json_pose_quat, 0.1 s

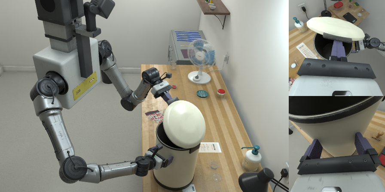R 564 -29 273, 28 91 -31, 96 -29 1, 94. L 517 133 504, 81 -36 -46, -41 -91 0, 0. Base. Camera 873 -968 1386, -33 73 -60, 90 43 3
{"right": {"position": [0.564, -0.029, 0.273], "rotation": [0.348, -0.649, -0.482, -0.474], "gripper": 0.094}, "left": {"position": [0.517, 0.133, 0.504], "rotation": [0.107, 0.835, -0.177, 0.509], "gripper": 0.000}, "base": [0.000, 0.000, 0.000]}

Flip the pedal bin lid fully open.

{"right": {"position": [0.565, -0.026, 0.274], "rotation": [0.348, -0.650, -0.482, -0.474]}, "left": {"position": [0.551, 0.116, 0.543], "rotation": [0.104, 0.848, -0.181, 0.486]}}
